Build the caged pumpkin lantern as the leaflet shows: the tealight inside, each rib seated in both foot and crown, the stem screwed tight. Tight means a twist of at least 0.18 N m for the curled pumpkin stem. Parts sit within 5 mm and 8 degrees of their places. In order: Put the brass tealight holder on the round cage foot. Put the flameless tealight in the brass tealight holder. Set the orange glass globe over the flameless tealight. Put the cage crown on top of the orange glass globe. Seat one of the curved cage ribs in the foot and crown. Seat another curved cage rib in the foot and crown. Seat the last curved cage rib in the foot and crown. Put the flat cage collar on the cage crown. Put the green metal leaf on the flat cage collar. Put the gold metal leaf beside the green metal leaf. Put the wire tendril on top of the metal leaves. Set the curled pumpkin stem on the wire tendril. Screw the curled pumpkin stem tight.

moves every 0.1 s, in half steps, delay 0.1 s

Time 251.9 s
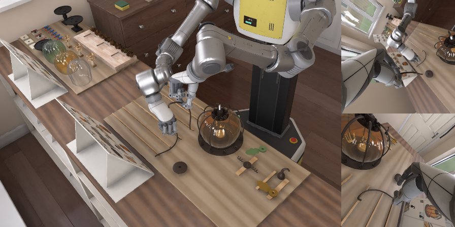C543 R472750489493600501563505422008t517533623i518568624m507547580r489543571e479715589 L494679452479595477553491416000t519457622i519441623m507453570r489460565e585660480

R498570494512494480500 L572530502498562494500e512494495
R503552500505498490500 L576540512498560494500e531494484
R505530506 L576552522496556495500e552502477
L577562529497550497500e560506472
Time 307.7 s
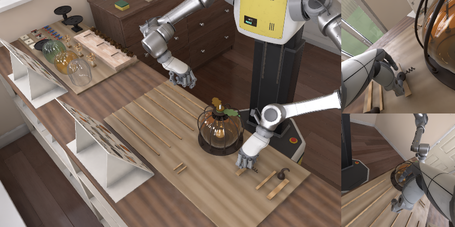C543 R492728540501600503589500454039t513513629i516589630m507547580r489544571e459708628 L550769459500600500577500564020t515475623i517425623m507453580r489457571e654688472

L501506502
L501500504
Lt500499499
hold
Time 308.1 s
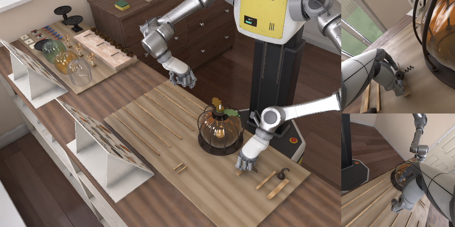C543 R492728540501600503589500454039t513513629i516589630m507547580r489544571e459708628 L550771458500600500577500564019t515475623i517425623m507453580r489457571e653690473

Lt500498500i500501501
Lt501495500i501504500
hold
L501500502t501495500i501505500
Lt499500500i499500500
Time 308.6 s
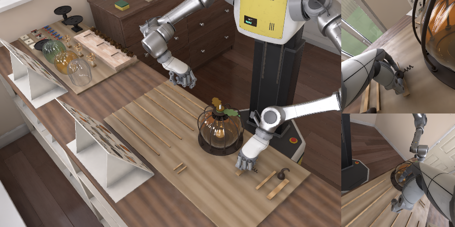C543 R492728540501600503589500454039t513513629i516589630m507547580r489544571e459708628 L550771459500600500577500564014t516471622i518427623m507453580r489457571e653690473

Lt500496499i500504499
Lm500500498r500500498
L501496502t501495499i501505499m500500497r500500497
L501492502t500495499m500500497r500500497
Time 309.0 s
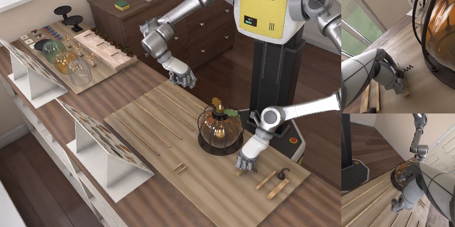C543 R492728540501600503589500454039t513513629i516589630m507547580r489544571e459708628 L550771459500600500577500564013t516470622i518428623m507453579r489457570e653690473

L501488502t500495499m500500497r500499497
L501478502t500494499i500505498
L501460502499504498500t500494499i501506498m500500497r500499498
L500442503499512498500t500493499i501507498m500500497r500499497e501450489
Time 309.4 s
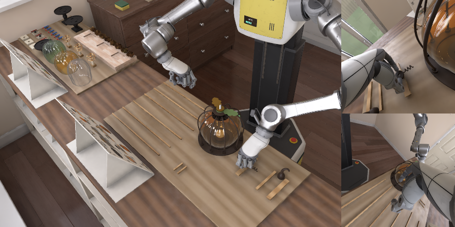C543 R492728540501600503589500454039t513513629i516589630m507547580r489544571e459708628 L550768459500600500577500564012t516469622i518429624m507453575r489456566e654689473

L498422507499528496500t500495498i501506498m500500497e501426486
L499410508501542492500t500494498m500500497r500499497e498408486
L496412511499552490500t500493498i501507497m500500497r500499497e492400488
Re500498494 L493416514498558491500t500491498i501509497e482398491
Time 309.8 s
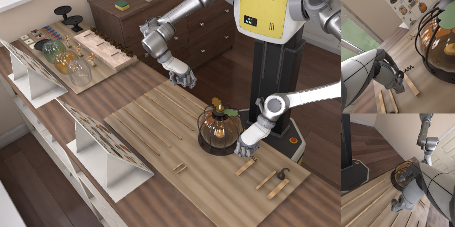C543 R493728540501600503589500454039t513513629i516589630m507547580r489544571e459708628 L550752460504600498590497544011t516469622i518429624m507453571r489454563e655674470

L489420517498562491500t501490497i502510496m500499498r500499498
L486424517498562491500t501489497i502511496m500499498
L480426520498562494500t500488496i502512495
L474430525496562495500t501488496m500499499
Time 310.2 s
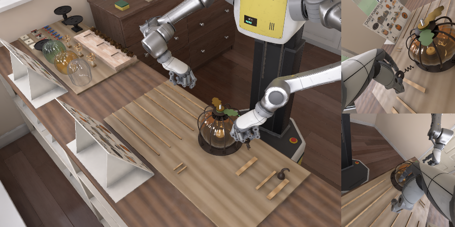C543 R492728540501600503589500454039t513513629i516589630m507547580r489544571e459708628 L547735463508599492600492500012t516469623i518429624m507452569r489453561e652653469

L468434530497560497500t501488496
L462438535499562498500t500488496
L460448542501562502500t500488496
L460456549504562502500t500488496
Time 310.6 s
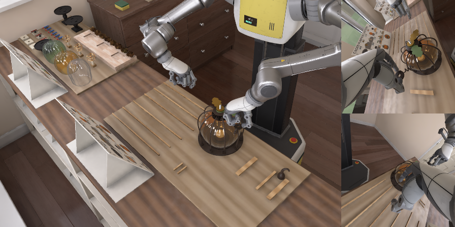C543 R492728540501600503589500454039t513513629i516589630m507547580r489544571e459708628 L540722469504599487589490455012t516469623i518429624m507451568r489453561e643642469

L464464554506564500500t500488496
L468470556507564499500t500488496
L475478558509564498500t500488496e428524498
L479484559509564498500t500488496e426518502
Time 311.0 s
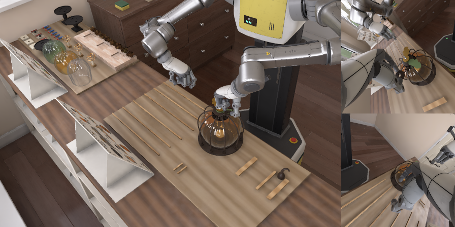C543 R492728540501600503589500454039t513513629i516589630m507547580r489544571e459708628 L532715480498599490559493419012t516469623i518429624m507451568r489453561e632645468

L484490561510564497500t500488496
L488496560509562495500t500488496
L489508559508560494500t500488496
L493518553505554493500t500488496e425526514
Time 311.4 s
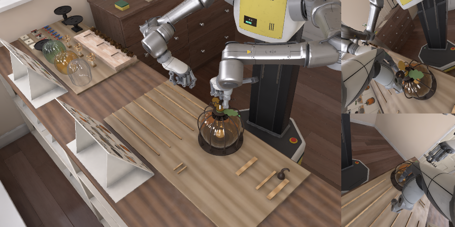C543 R492728540501600503589500454039t513513629i516589630m507547580r489544571e459708628 L529714492497600497515498401012t516469623i518429624m507451568r489453561e618649469

L497528539503538495500t500488496e442522512
L500528521503520497500t500488496
L502520509502508499500t500488496
Lt500492497i502508496r500500499
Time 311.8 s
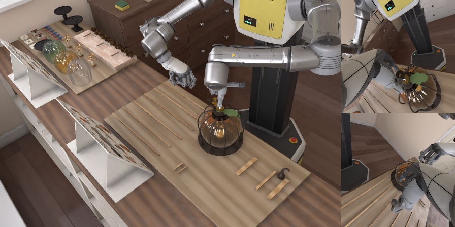C543 R492728540501600503589500454039t513513629i516589630m507547580r489544571e459708628 L528720499500600500491500400012t516469622i518429624m507451568r489453561e607654471

Lt499495498i501505498
Lt499495498
Lt499495498r500500501
L500502500499502496500t499495499
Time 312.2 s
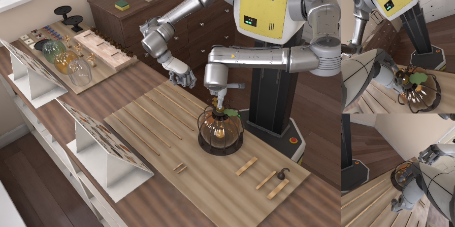C543 R492728540501600503589500454039t513513629i516589630m507547580r489544571e459708628 L528720499500600500491500400012t516469622i518429624m507451568r489453560e607654471

L500504500499504493500t499495499m500500501
L500508500499504493500t499495499
L499512498498504494500t499494498i501506498
L500512500t499494498
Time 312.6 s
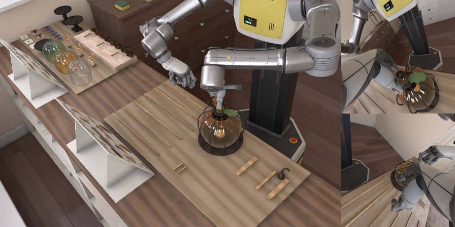C543 R492728540501600503589500454039t513513629i516589630m507547580r489544571e459708628 L528722499505600500488500401012t516469622i518430624m507451569r489453561e604655472

L503510500499502498500t499494498
L504506502t499494498
Lt499494499
L503500500t499494499
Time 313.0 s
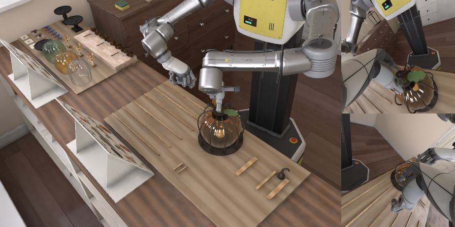C543 R492728540501600503589500454039t513513629i516589630m507547580r489544571e459708628 L527724499506600499487500401012t516469622i518429624m507451569r489453561e602656472

Lt499494499
Lt499494498
Lt499494498
Lt499494498
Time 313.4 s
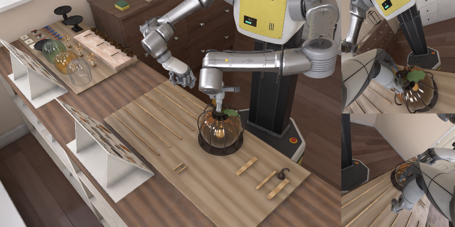C543 R492728540501600503589500454039t513513629i516589630m507547580r489544571e459708628 L527724499506600499487500401012t516469623i518430624m507451569r489453561e602657472

L501504502t499494498
L503510503500500503500t499494498
L504510502501500504500t499494498
L503508500t499494498
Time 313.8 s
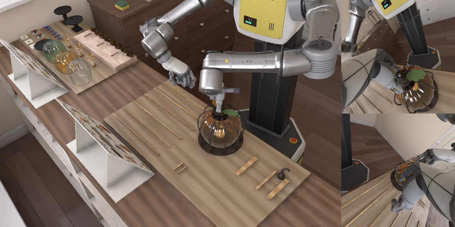C543 R492728540501600503589500454039t513513629i516589630m507547580r489544571e459708628 L527726499505600499487500401012t516469623i518430624m507451569r489453561e602657472

L501504502t499494498
Lt499494498
Lt499494498
Lt499494498
Lt499496498i500505498
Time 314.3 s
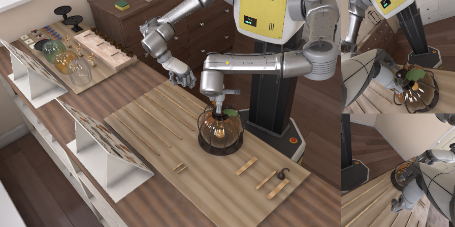C543 R492728540501600503589500454039t513513629i516589630m507547580r489544571e459708628 L527727499504600499487500401012t516469623i518430624m507451569r489453561e603658472

L503500500t500498500i500502500
Lt500501500i500499500
hold
L503496503t500502500i500498500
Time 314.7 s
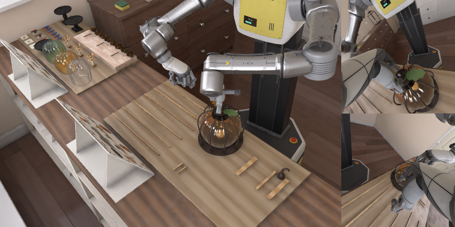C543 R492728540501600503589500454039t513513629i516589630m507547580r489544571e459708628 L527727499504600499487500401012t516469623i518429624m507451569r489453561e603659472

Lt500503500i500497500m500501503r500501503
L503492500m500501506r500501505
L503482500m500500506r500501506
L503468500500498500500m500500507r500501506e498482501
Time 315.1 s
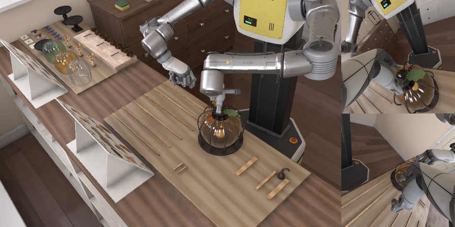C543 R492728540501600503589500454039t513513629i516589630m507547580r489544571e459708628 L527726499504600499487500401016t516472623i518426624m507453573r489454565e603658472

L509456495500494500500m500501506r500502505e507470499
L518452487500488500500r500502504
L532466470501474502500
L547486453501460502500
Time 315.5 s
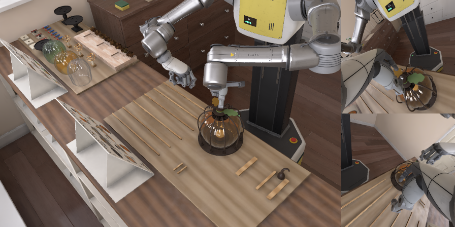C543 R492728540502600503589500454039t513513629i516589630m507547580r489544571e459708628 L530717497504600499494499400016t516472623i518426624m507453580r489457571e606652471

L557504441501452502500
L561514438500448503500e596498487
L562518440498448501500e594492494
L560518441498450501500e591494499
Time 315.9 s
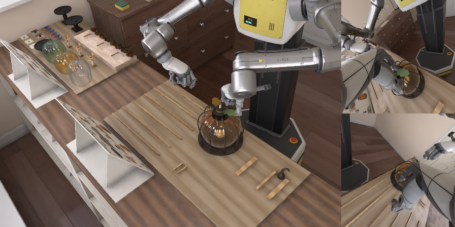C543 R492728540501600503589500454039t513513629i516589630m507547580r489544571e459708628 L542719484503600501531500405016t516472623i518426624m507453580r489457571e626651468

L560520441500450503500e586498503
L559518440500448503500
L560520441498448501500
L560520441498450501500
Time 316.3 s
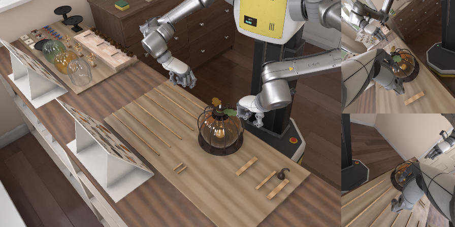C543 R492728540501600503589500454039t513513629i516589630m507547580r489544571e459708628 L554723471501600501565500424016t516472623i518426624m507453580r489457571e647649469

L560518441498448501500
L559520442498448501500e560490518
L557520441498450501500
L557520444497450500500
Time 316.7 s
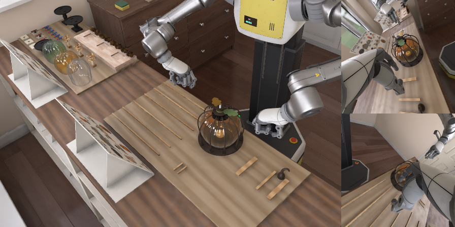C543 R493728540501600503589500454039t513513629i516589630m507547580r489544571e459708628 L567728457500600501589500455016t516472623i518426624m507453580r489457571e663648473

L554522446497452500500
L547520453496458501500
L534520466497470500500
L521518482498482501500
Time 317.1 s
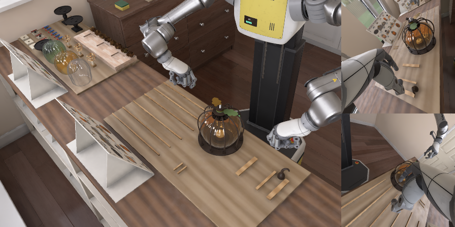C543 R493728540501600503589500454039t513513629i516589630m507547580r489544571e459708628 L578733446500600500599500487016t516472623i518426624m507453580r489457571e673646477

L509510492498492501500
hold
hold
hold
hold
